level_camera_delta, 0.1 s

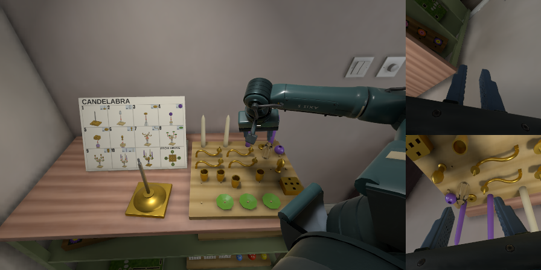R 187 374 481, 25 90 35, -96 19 20, 60. L -493 332 -12, -22 94 28, -80 0 -61, 20. Base. Head -35 37. Camera 567, 0 61 80, 100 0 0

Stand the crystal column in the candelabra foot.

R517521511512515501500 L500500500 B500500500
